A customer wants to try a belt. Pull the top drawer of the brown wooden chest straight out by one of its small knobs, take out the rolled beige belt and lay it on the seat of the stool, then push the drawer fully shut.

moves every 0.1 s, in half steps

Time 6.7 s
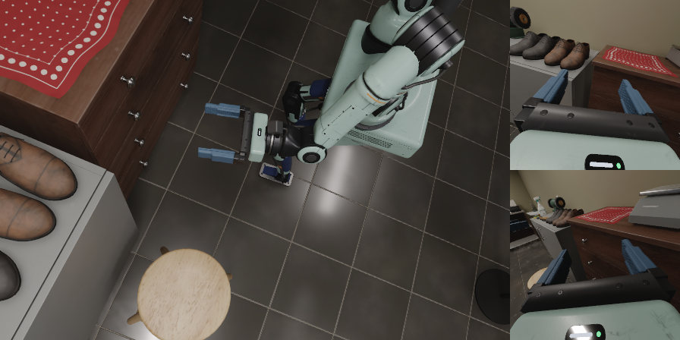C568 R536696454412507454453496588094e626628491 L508693338401507510510504599094e596624355

L500500500500500500468
R500492500 L498504502502502496500
R500480500 L494510508504504492500
R500462500 L487518517507508484500
R500448500 L477530527511512475500
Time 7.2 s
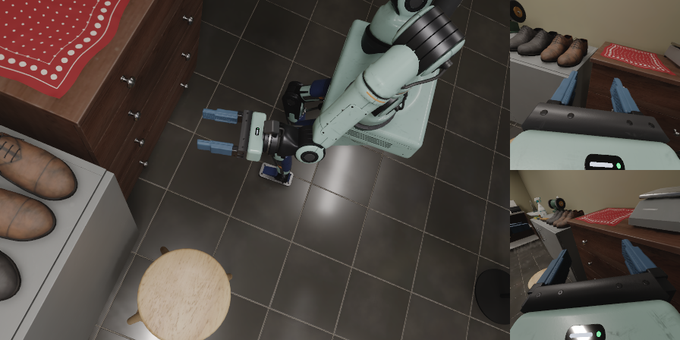C568 R536693454412507454453496588094e628627491 L507695340401512513513501599062e597624355

R500444500 L470540535515516467500
R500446500 L464548544516520461500
R500460500 L460552550516522459500
L458556554516522457500
R500490500 L457558560516522457500
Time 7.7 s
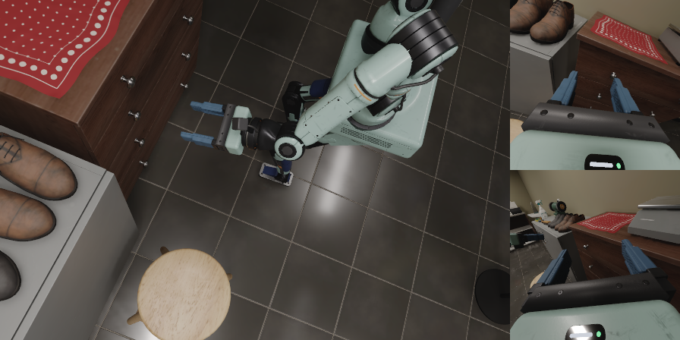C568 R536684454412507454453496588094e637625490 L500704349410534528524485596062e594625354

L455562566518520455500
L449566572518520455500
L446570581518520457500
L438574589518522459500
R500500500 L434578599516520459500
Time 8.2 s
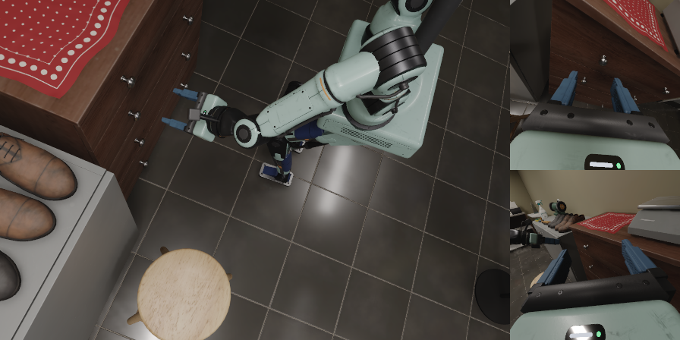C568 R536684454412507454453496588094e638625490 L490717364428553545531466589062e584631350

L430578601514518463500
L433576603513514469500
L442564589509510478500
L453550572507508484500
L470532547
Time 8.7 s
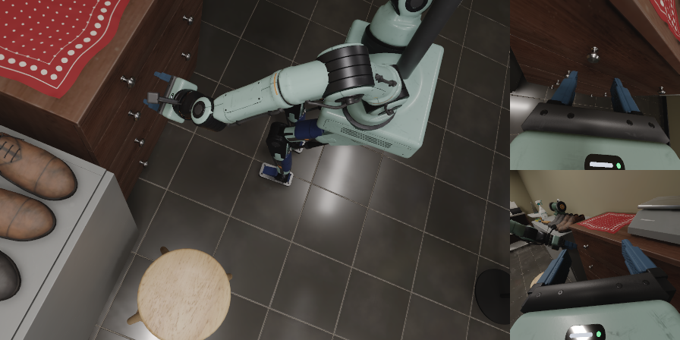C568 R536684454412507454453496588094e638625490 L478730381443561555531454583062e567642348

L483518527
hold
hold
hold
L498502500
L486508507
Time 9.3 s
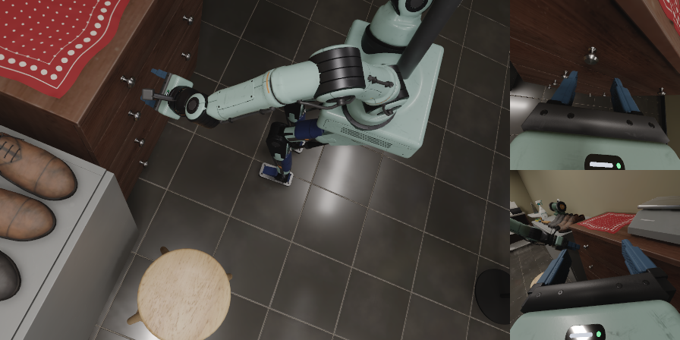C568 R536684454412507454453496588094e638625490 L476732384444561556531453583062e564645349

L473518513
L453532524
L441542531
L441542531
L449536528
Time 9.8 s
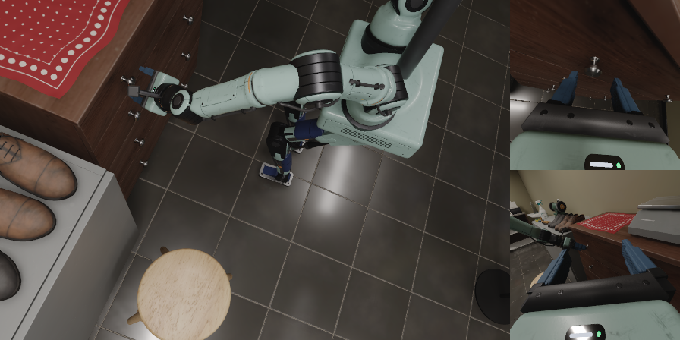C568 R536684454412507454453496588094e638625490 L467738388444561556532453583062e557652350

L457528522
L465524520
L475516513
hold
L494504502
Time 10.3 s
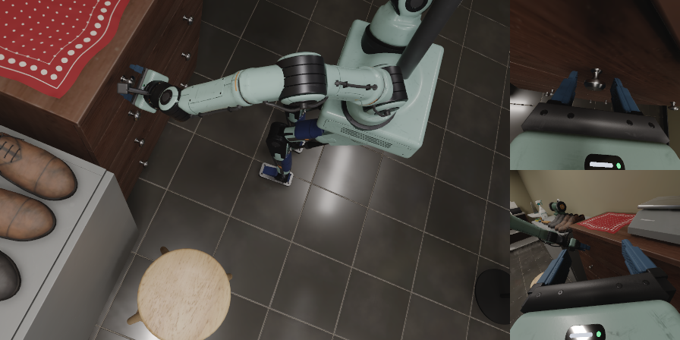C568 R536684454412507454453496588094e638625490 L462742392444561556531453583062e552658353

hold
hold
hold
L500500500500500500460
L500500500500500500460
L500500500500500500460
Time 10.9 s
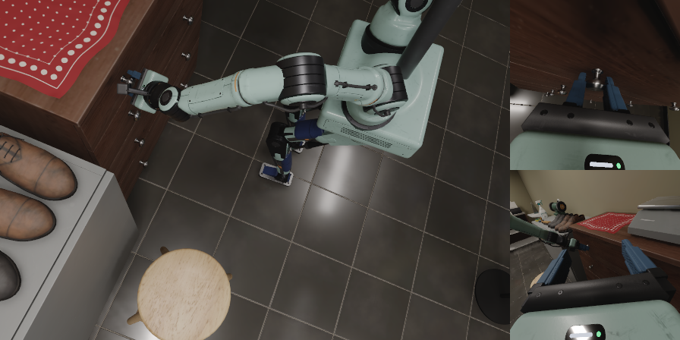C568 R536684454412507454453496588094e638625490 L462742391444561556531453583034e552658353

L502498502500500500490
L504498500500500500490
L516498495500500500490
L534498488
L561498479
L591498468
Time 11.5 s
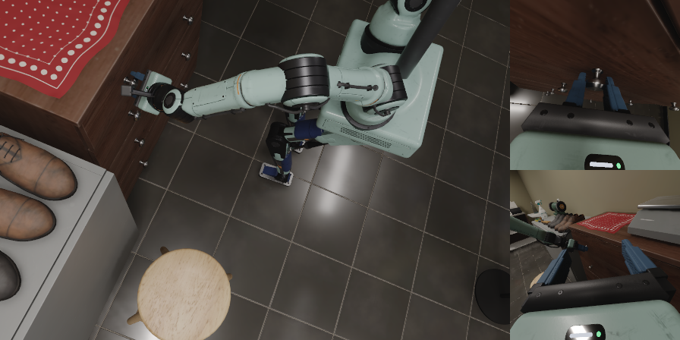C568 R536684454412507454453496588094e638625490 L465742390443561555531454583034e554657351

L608498461
L618498459
L618500459
L616500459
L616500459
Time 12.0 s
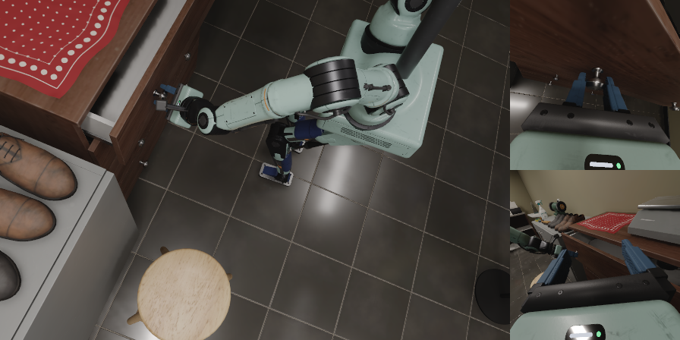C568 R536684454412507454453496588094e638625490 L485742382443561555531454583034e564648345

L616500459
L618500459
L618500459
L618500459
L618500459
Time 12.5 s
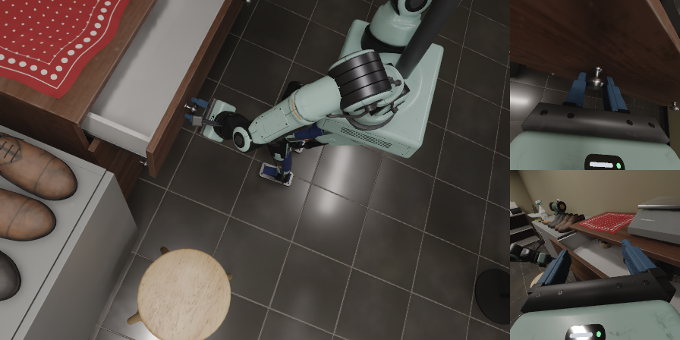C568 R536684454412507454453496588094e638625490 L506742375443561555531454583034e573640343

L616500459
L616500459
L616500459
L618500459
L618500459
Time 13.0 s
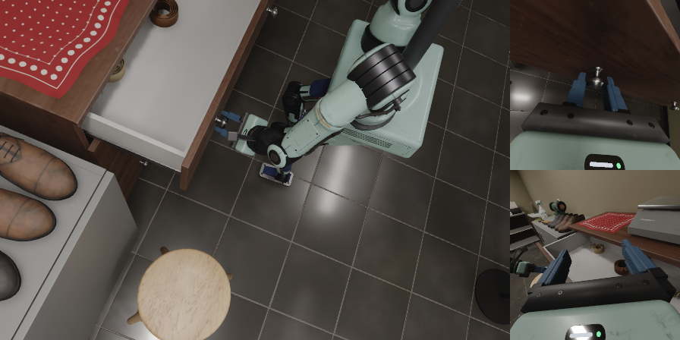C568 R536684454412507454453496588094e638625490 L526742367443561556531454583034e581635343

L614500459
L599500466
L579500472
L553500484
L532500491
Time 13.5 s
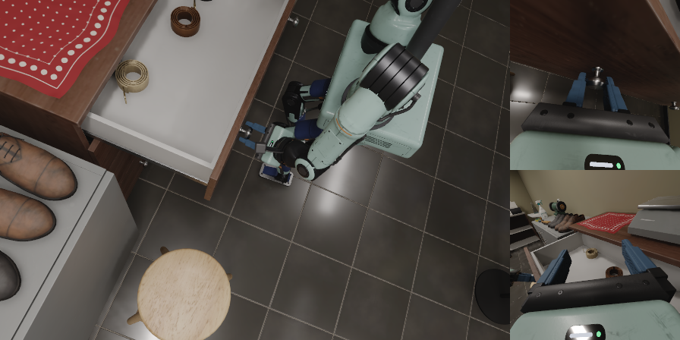C568 R536684454412507454453496588094e638625490 L540742361443561556532454583034e585633342

hold
hold
hold
L512500497500500498540
L512500497500500498540
L510500498502500498540
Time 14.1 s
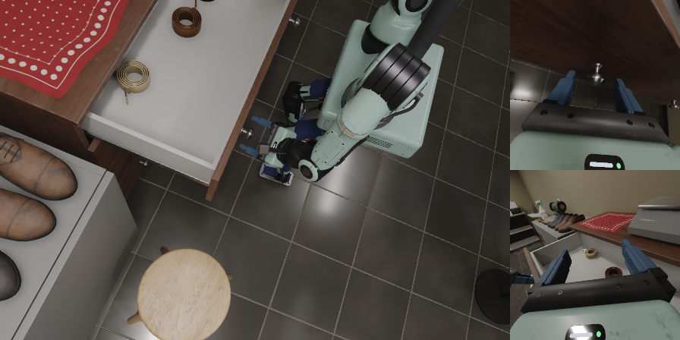C568 R536684454412507454453496588094e638625490 L543742361444561556531453583076e586633342

L500500500500500500525
hold
L498500500500500500500
hold
hold
hold
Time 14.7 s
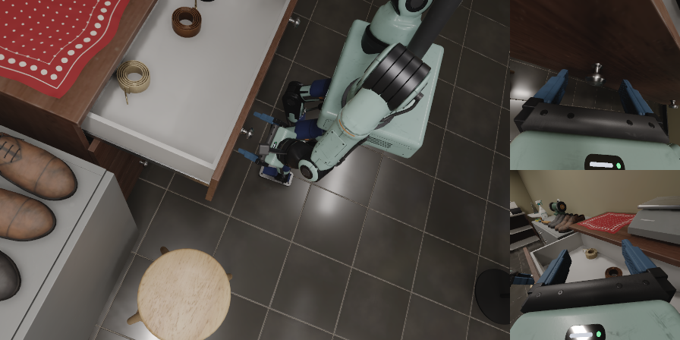C568 R536684454412507454453496588094e638625490 L542742361444561556531453583094e586633342

L508490490
L515476479498502502500
L518456463492506506500
L514438451486514511500
L501424444481520515500
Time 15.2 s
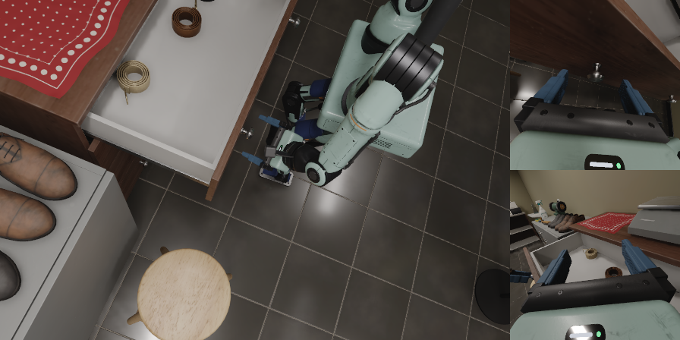C568 R536684454412507454453496588094e638625490 L545735356444561556536458583094e589630345

L491414438475526517500
L483408435471528519500
L479406433469530521500
L477404435467532524500
L471404439467532524500
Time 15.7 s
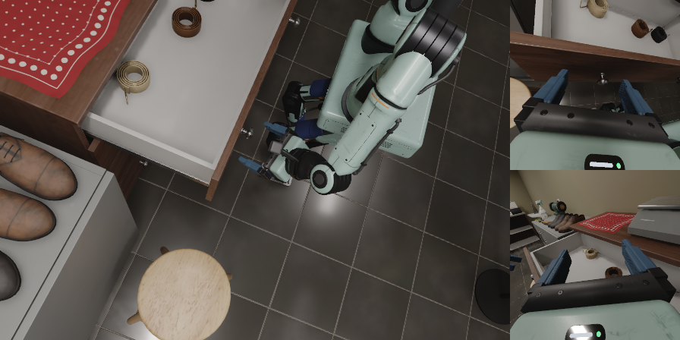C568 R536684454412507454453496588094e638625490 L541717343446565554556480580094e597624354

L454404460469530521500e516486535
L433412489471526519500
L415432530479516513500
L403456566486506509500
L398476593492498504500
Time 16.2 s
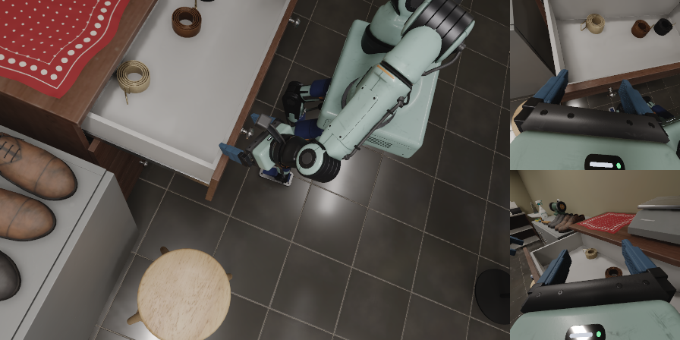C568 R536684454412507454453496588094e638625490 L527704345446568550568499574094e600621361

L397488607496492502500
L397494611498490500500
L397496613500490498500
L397498611500488498500
L397504609500486500500
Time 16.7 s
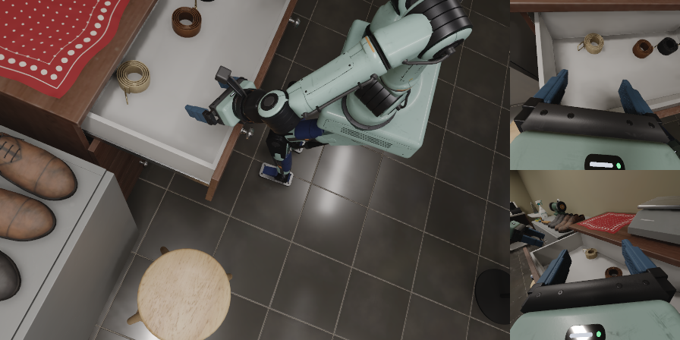C568 R536684454412507454453496588094e638625490 L507702366444569546563500578094e600621362

L397516607500476502500
L396530601500468502500
L404544588500458504500
L411554574500454504500
L423560562500450506500
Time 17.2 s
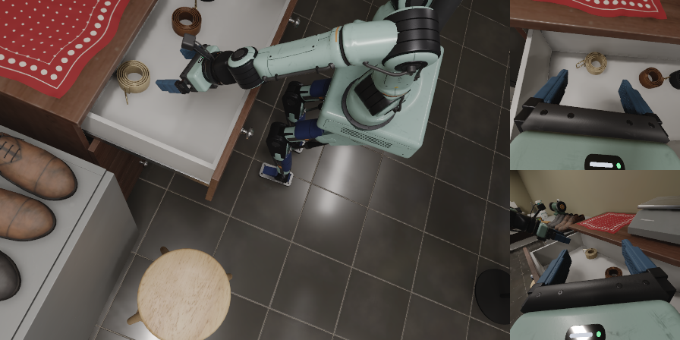C568 R536684454412507454453496588094e638625490 L489709383434568532544501590094e590626356

L430564551500448506500e413548480
L436566547502448506500
L440566543502448506500
L442568541502448506500
L444568539500448504500
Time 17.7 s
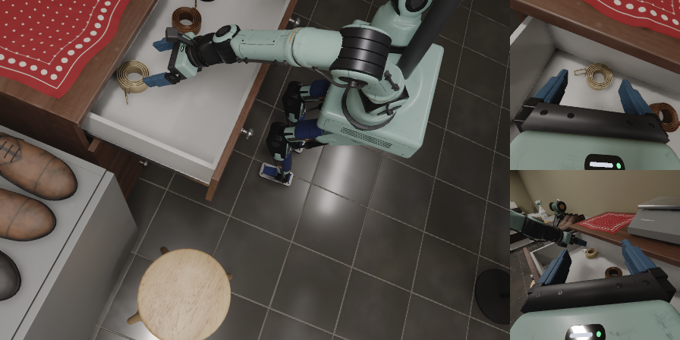C568 R536684454412507454453496588094e638625490 L476721392424565509511500599094e572636354

L448568538500450504500
L454564536500454504500
L463552530500462504500
L473540521500472504500
L483524513500482502500
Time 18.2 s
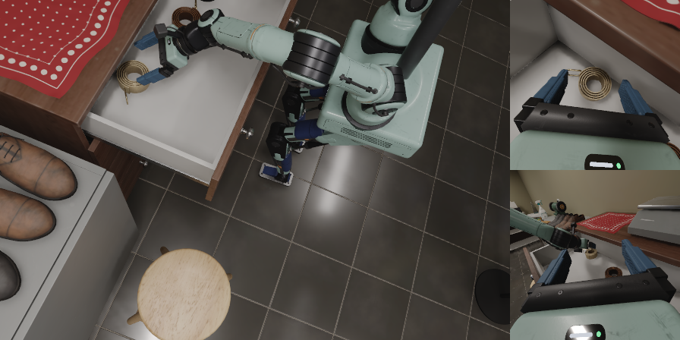C568 R536684454412507454453496588094e638625490 L468732398423563488485500599094e555651360

hold
hold
hold
hold
L500512502500500498500
L500526504500498496500
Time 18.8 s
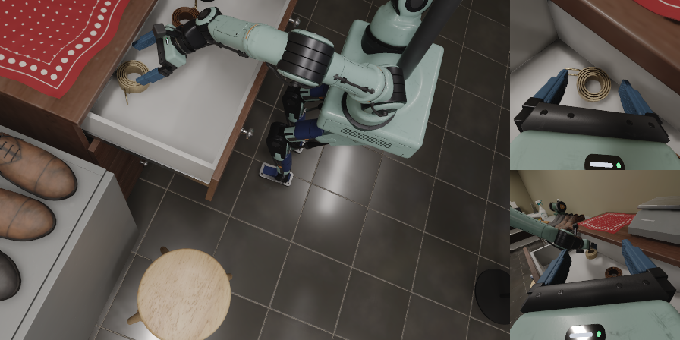C568 R536684454412507454453496588094e638625490 L467733399424563486482500598094e553653361

L498544506500496496500
L494554504500494494500
L488554503
L482550499
L478544497
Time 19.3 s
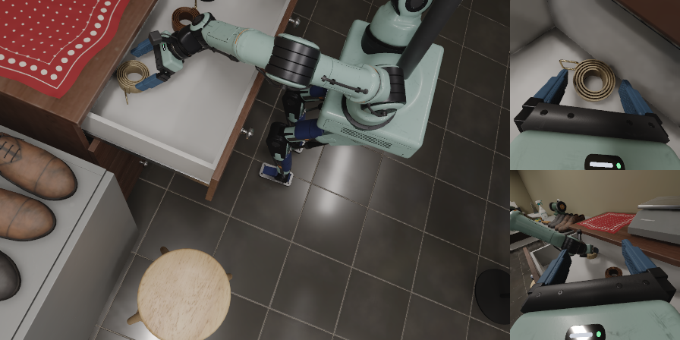C568 R536684454412507454453496588094e638625490 L465743399426565484479501598094e549659363

L474540495
L476536495
L476532495
hold
hold
